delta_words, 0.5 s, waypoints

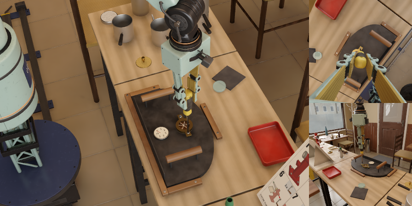R 23 1199 1025, 0 100 0, -73 0 -68, 31. Camera 1411, -5 76 64, 100 6 0

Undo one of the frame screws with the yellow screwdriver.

R down 1 ccw 48 close 11
